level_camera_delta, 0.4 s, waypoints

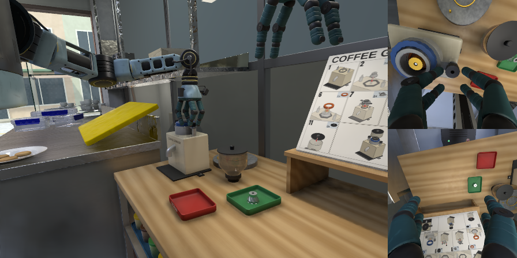R 175 -65 400, 0 100 0, -36 0 93, 112, tips 19 -66 131, 19 66 131, -19 66 131, -19 -66 131. L -23 119 795, -6 100 -5, 66 0 -76, 31, tips 19 24 131, 19 -23 131, -19 -23 131, -19 23 131. Base. Camera 324, -1 18 98, 100 6 0

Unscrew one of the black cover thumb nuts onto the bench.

R500500500500500500500 L496500508500556500501t500500500i500500500m500501500r500500500 B500500500
